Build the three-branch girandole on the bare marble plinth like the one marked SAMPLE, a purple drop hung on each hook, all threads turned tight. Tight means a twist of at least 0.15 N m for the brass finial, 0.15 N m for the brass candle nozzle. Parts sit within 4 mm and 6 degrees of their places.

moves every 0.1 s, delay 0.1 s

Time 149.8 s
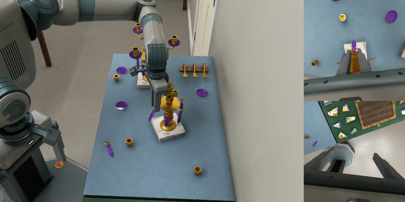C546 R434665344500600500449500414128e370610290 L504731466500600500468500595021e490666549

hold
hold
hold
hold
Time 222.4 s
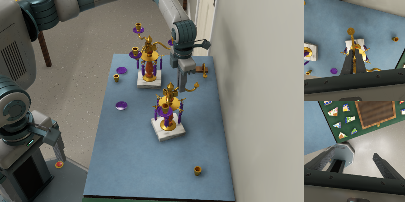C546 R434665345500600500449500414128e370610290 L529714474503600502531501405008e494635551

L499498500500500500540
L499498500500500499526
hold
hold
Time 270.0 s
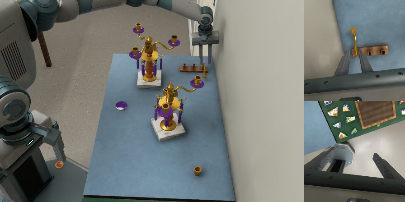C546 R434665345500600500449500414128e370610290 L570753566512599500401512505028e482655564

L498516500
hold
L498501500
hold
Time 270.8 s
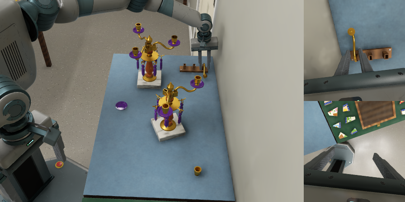C546 R434665345500600500449500414128e370610290 L570760566512599499401512505028e483659562

hold
hold
L498493499
L498485499e500491503
L498475498500501500500
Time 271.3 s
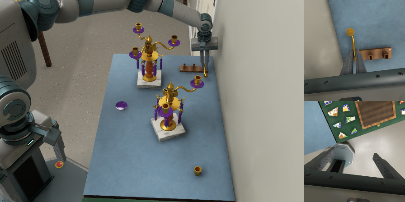C546 R434665345500600500449500414128e370610290 L570760566512599500401512506008e483659562

L497467496500504500500
L492462488500510500500
L485456477500518501500
L477451464500527501500
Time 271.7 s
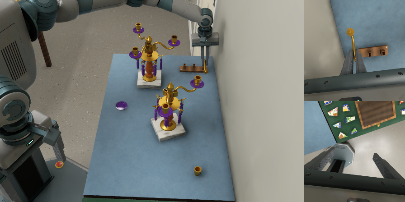C546 R434665345500600500449500414128e370610290 L569752564512599499401512510008e481653565

L470448453500534502500
L465449446500539502500
L461452441500543503500
L459457438500546503500
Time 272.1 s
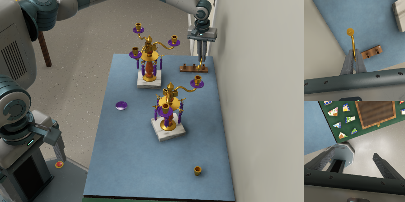C546 R434665345499600500449500414128e370610290 L561736551510599496410510542008e474645573

L458461436500547503500
L457463435501548503500
L457463435502549503500
L456463436502550503500
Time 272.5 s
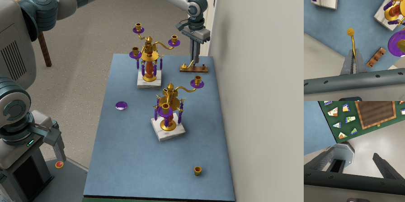C546 R434665345499600500449500414128e370610290 L548723531504600494443508582008e471642576

L455462438502550503500e515497489
L455462439502549502500
L454461440502547502500
L453463440502546501500
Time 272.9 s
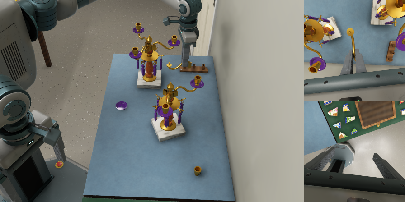C546 R434665345499600500449500414128e370610290 L533711510499600496495504600008e474641574

L451467439503544501500
L452477441503540501500
L454490446502534501500
L463503457501527501500e523505473
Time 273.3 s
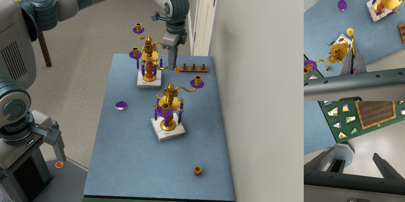C546 R434665345500600500449500414128e370610290 L518700491498600500544501590008e482641567

L474515471500518501500e515504482
L485517485500511501500e509505488
L492512494
L496505498
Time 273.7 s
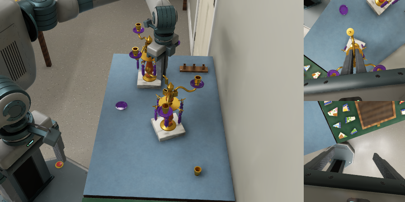C546 R434665344500600500449500414128e370610290 L509703480498600502565500576008e487642560

hold
hold
hold
L500501499500500501500
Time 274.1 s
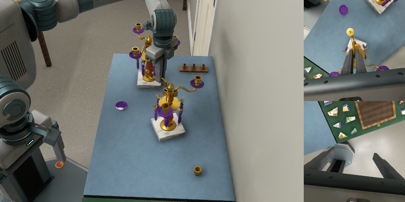C546 R434665345500600500449500414128e370610290 L508705479497600502566500575008e487643560

L501504498500501502500
L501506498
L500506498
L499509499
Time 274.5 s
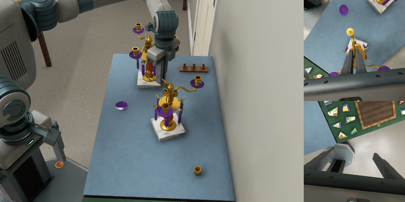C546 R434665345500600500449500414128e370610290 L509707479496600502567502574008e488643559

L499512500
L499516500
L499516500
L499512500
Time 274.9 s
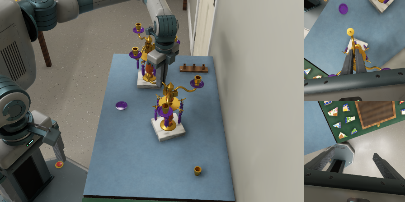C546 R434665345500600500449500414128e370610290 L509711478495600502567502574008e488645559

hold
hold
hold
hold
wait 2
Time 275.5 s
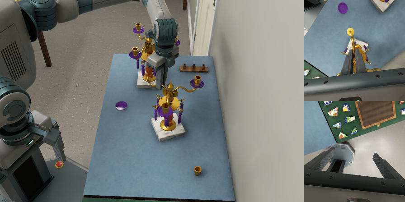C546 R434665345500600500449500414128e370610290 L509714478495600502567502574008e488646559

L499499501
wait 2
L499499501501500500540
L499499501501500500540
L499499500500500500540
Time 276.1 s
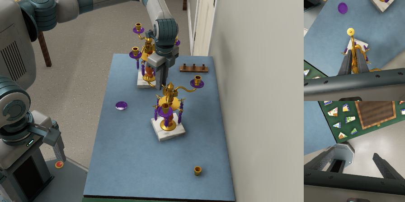C546 R434665345500600500449500414128e370610290 L509714479495600502567501574031e488646559

L498499500500500500526
hold
hold
L499493500
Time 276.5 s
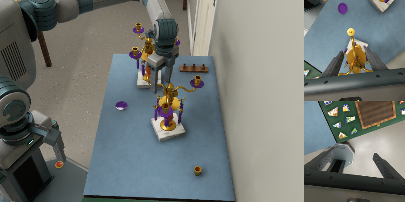C546 R434665345500600500449500414128e370610290 L509714479495600502567501574072e488646559

L499484500
L497475498
L491473496
L480479491500497500500
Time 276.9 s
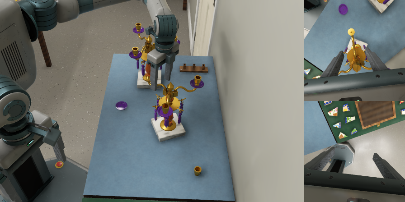C546 R434665345500600500449500414128e370610290 L508709479495600502567501574072e488645559

L467489486501493500500
L455505483501487501500
L449519484502481502500
L447534491502475504500e503512495
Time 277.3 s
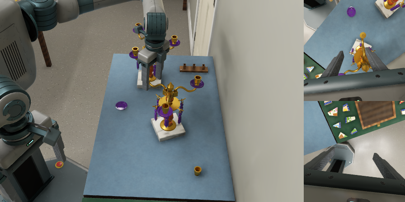C546 R434665345500600500449500414128e370610290 L498706474495600503560501580072e489644557

L449546500502470505500
L452554514502466505500
L456557527502463505500
L460556538501463505500
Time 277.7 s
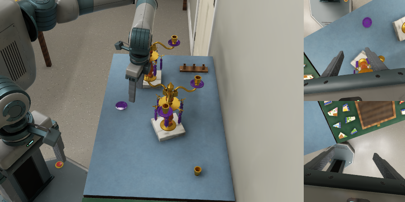C546 R434665344500600500449500414128e370610290 L482722475490599503530500596072e489649557

L464554545500465505500
L468552548500471504500
L471550548500480503500
L474546545500488502500
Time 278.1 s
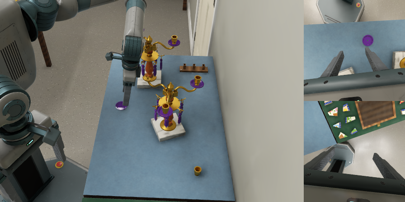C546 R434665345500600500449500414128e370610290 L470740489484599498492500600072e477650570

L478542541
L483536532
L489531522
L493523512
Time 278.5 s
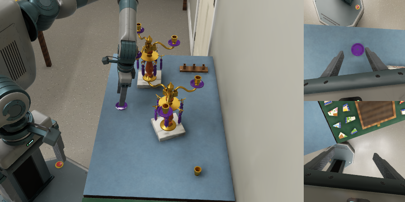C546 R434665345500600500449500414128e370610290 L464754502483598497484500599072e468648578

L497513505
hold
hold
hold
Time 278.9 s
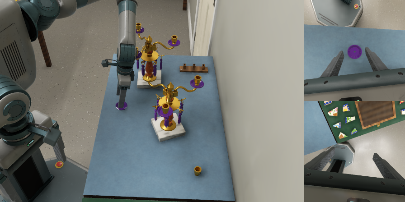C546 R434665345500600500449500414128e370610290 L463759504483598497484500599072e467648579

L498511499
L497523499
L497529499
L498525499
L499516500
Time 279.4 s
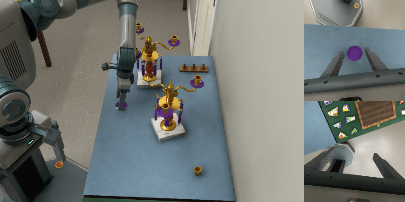C546 R434665345500600500449500414128e370610290 L462764504483598497484500599072e469652577

L499507500
hold
hold
hold
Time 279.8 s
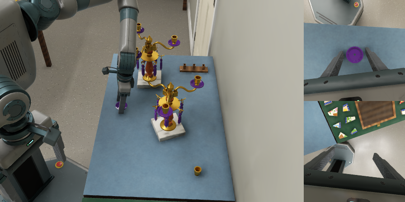C546 R434665345500600500449500414128e370610290 L462769504483598497485500599072e470654576

L499499500500500500476
hold
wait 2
L499497500500500499492
L498488499
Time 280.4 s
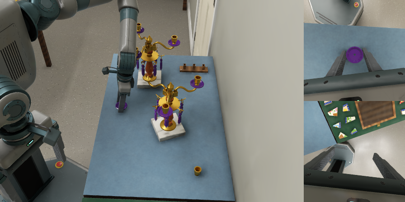C546 R434665345500600500449500414128e370610290 L462769504483598497485500599055e470654576

L497476498
L496461493500499500500
L497450486500498500500
L507441479499497499500
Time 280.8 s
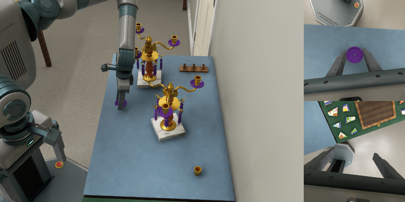C546 R434665345500600500449500414128e370610290 L462763503483599497484500599054e468651577

L519437474499496499500
L531435472499495499500
L536435470498494499500
L535432470498494499500
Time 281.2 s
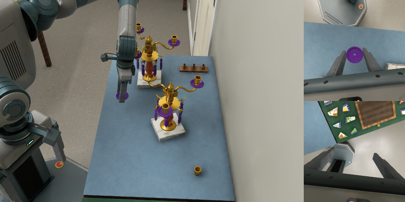C546 R434665345500600500449500414128e370610290 L467743496485599495480501598054e469646578

L529430471498494499500
L521429477499495499500e516489489
L515432483499495499500
L518441494499496499500
